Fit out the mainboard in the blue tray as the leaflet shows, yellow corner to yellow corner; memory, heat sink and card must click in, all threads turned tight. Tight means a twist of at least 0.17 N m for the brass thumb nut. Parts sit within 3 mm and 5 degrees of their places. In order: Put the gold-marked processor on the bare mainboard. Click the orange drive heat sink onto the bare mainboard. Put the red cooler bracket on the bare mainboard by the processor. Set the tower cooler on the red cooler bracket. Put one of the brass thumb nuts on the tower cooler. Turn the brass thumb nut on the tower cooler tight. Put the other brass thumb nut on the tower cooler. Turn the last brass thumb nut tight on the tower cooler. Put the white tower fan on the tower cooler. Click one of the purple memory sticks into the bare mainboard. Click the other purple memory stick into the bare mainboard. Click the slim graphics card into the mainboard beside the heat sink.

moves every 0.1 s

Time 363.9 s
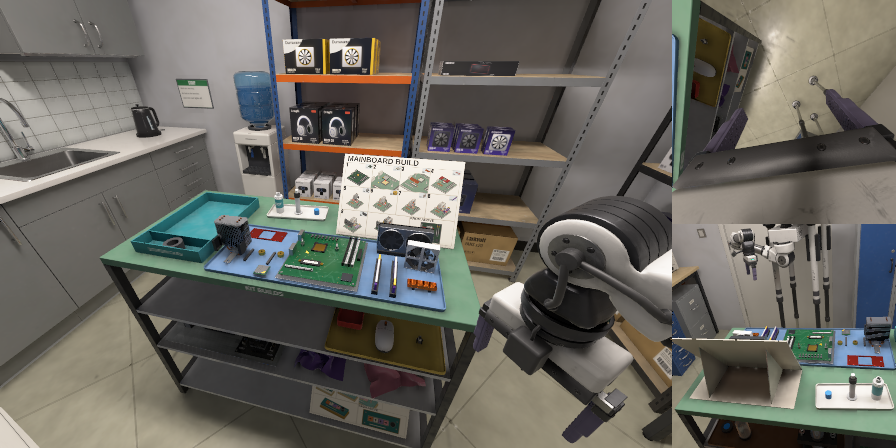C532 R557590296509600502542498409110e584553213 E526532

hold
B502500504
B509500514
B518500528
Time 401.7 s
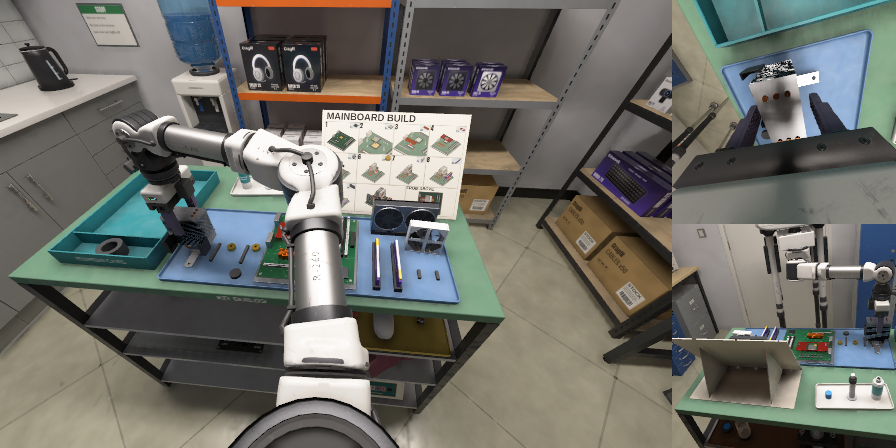C543 R405611372500600500509500600068e488556335 E489543

hold
hold
R500500500500500500466
hold
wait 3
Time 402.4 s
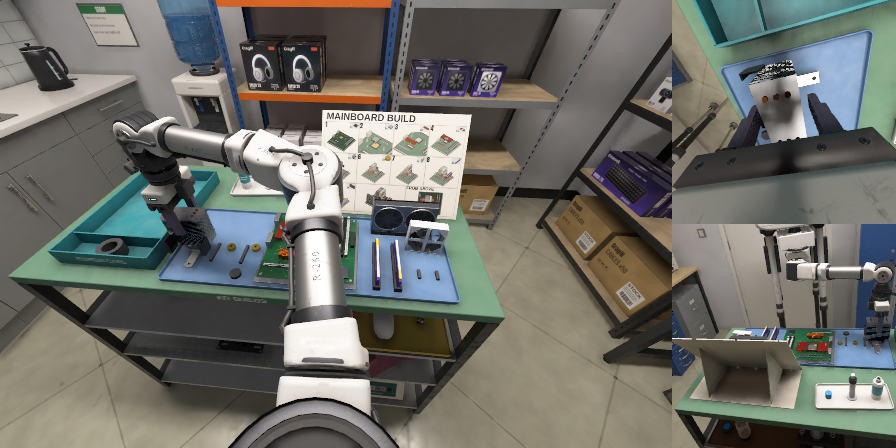C543 R405611372500600501509499600057e488556335 E489543

hold
hold
hold
hold
hold
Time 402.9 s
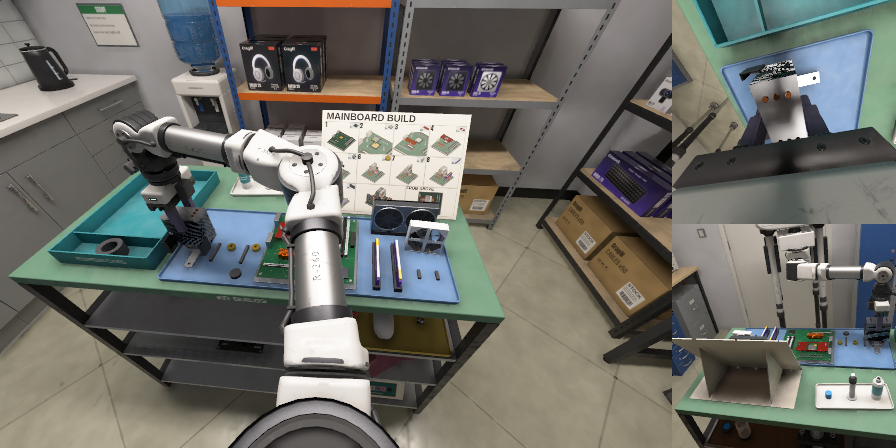C543 R405611372500600500509500600044e488556335 E489543

R502489501500498500500
R505479501500494500500
R517474502500488501500
R532475504500482501500
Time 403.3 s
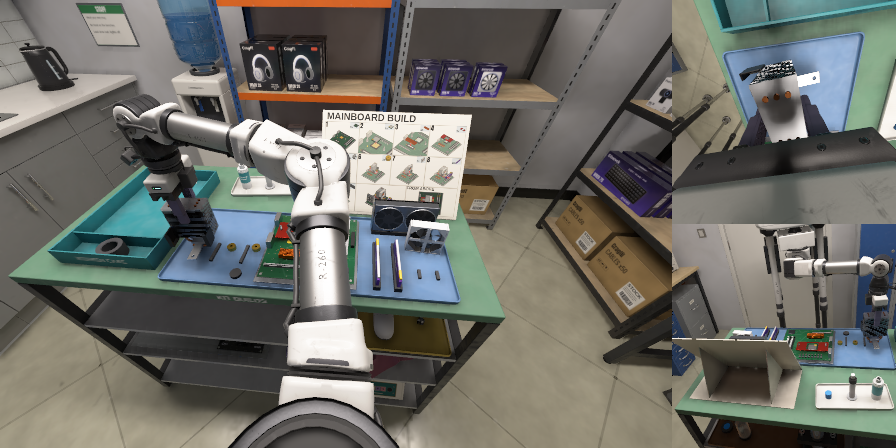C543 R408604372500600500499500600044e491553334 E489543

R547480506500473500500
R557486507500465499500
R561489508500459499500
R562489508499456500500
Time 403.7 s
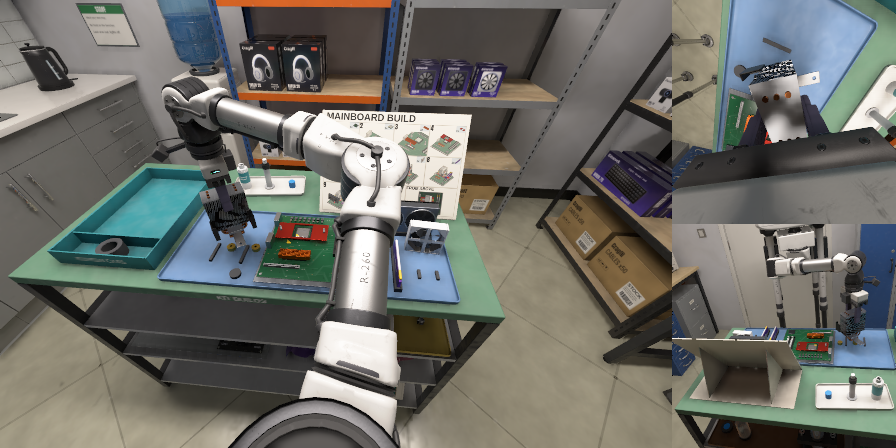C543 R434597375500600500445500583044e511551332 E489543

R562489508499456500500
R562490508500457500500
R560490508500460500500
R557491507500465499500
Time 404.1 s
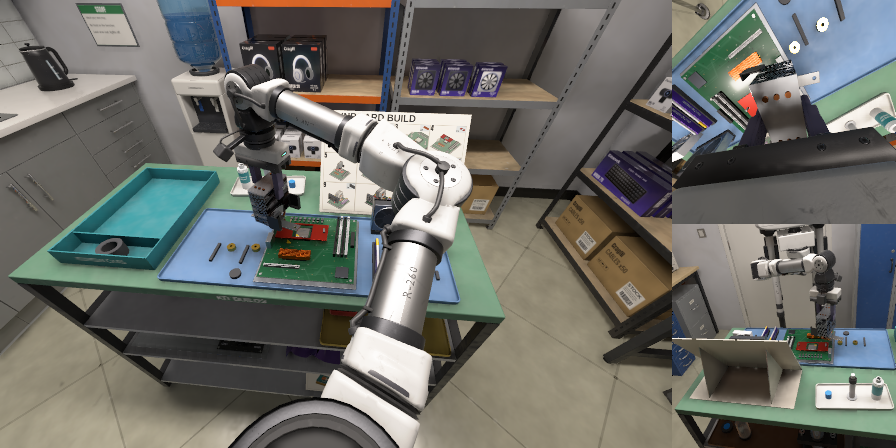C543 R461593379500600500407500536044e530554326 E489543

R547498506500473499500e528498485
R535506504500480500500e523497486
R521512502500487500500e514503493
R509515501500493500500e507507498
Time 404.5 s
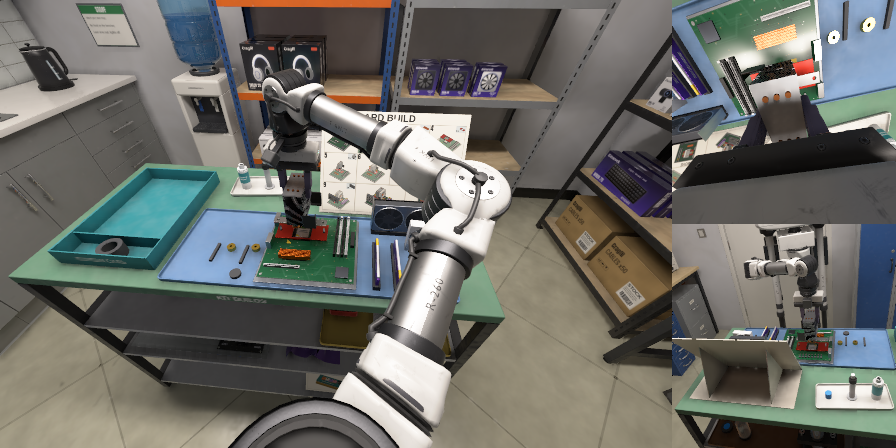C543 R473596380500600500401500511044e540555321 E489543

R502511501e502504500
hold
hold
hold
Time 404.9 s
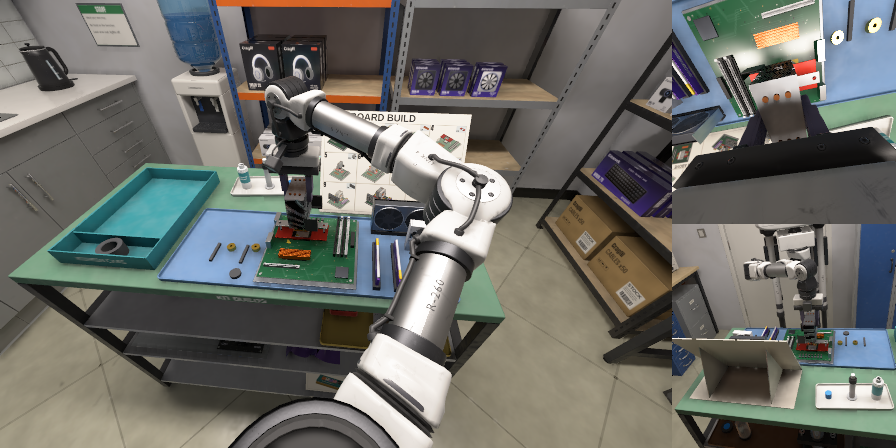C543 R474599381500600500400500509044e541556321 E489543

R500501500500500499500
R500504500
R499505500
R500504500500501500500
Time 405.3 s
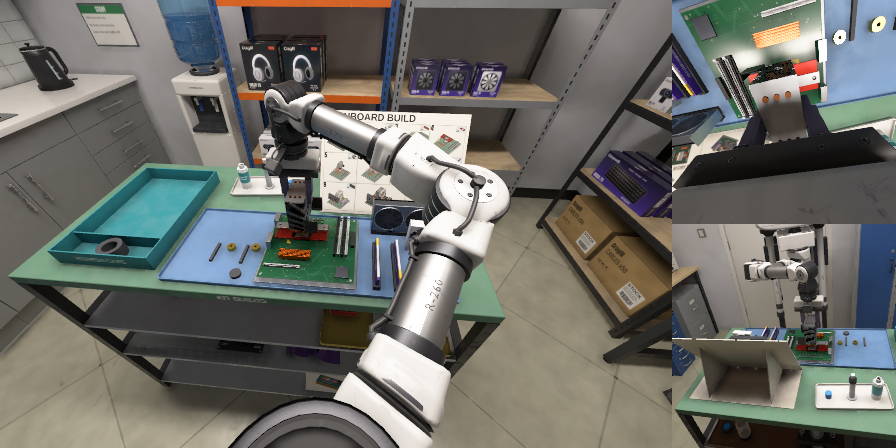C543 R474601381501600500400501509044e541556321 E489543

R500504500
R500504499
R500504499
R500503500
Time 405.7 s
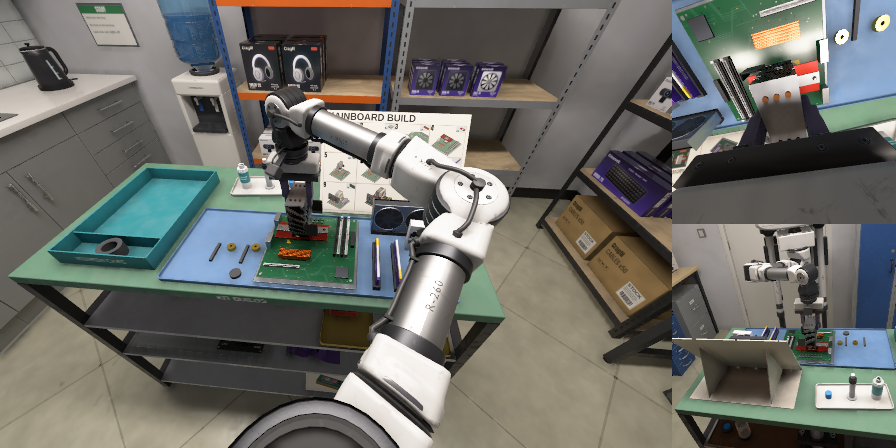C543 R474603380501600500400501510044e541557321 E489543

R500502500
R500502500
R500502500
R500501500
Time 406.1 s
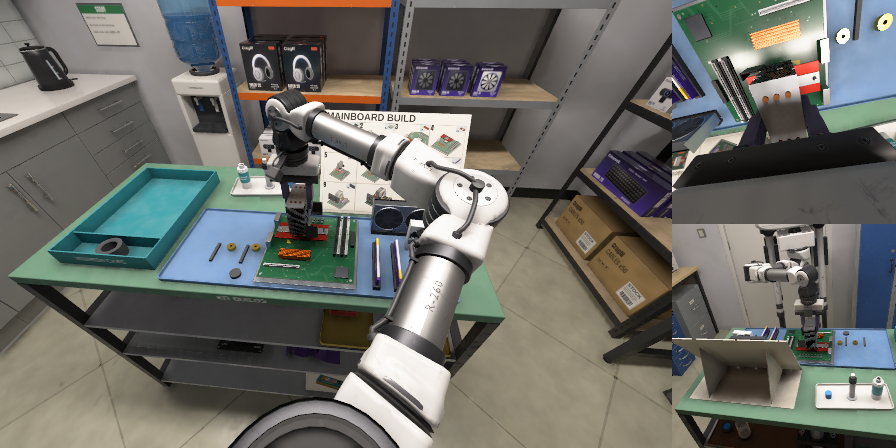C543 R474605381501600500400501510044e541558321 E489543

hold
hold
R500501500500500500514
hold
hold
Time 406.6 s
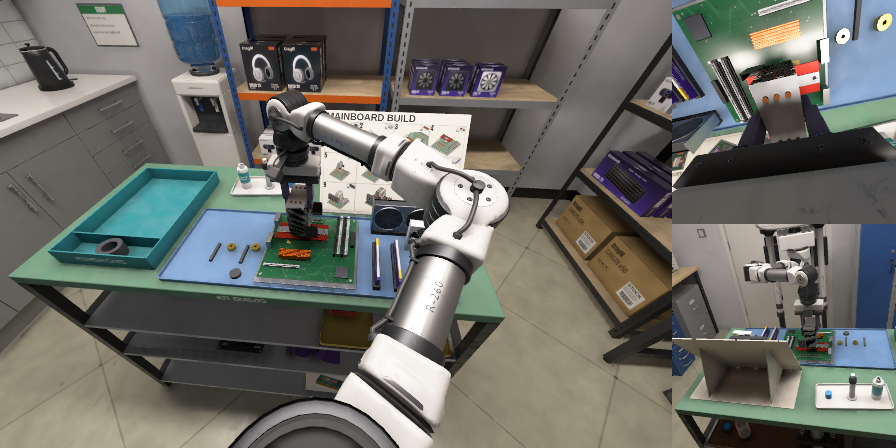C543 R474605381500600500400500510045e541558321 E489543

hold
hold
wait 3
R500487499
R499474499500502499500
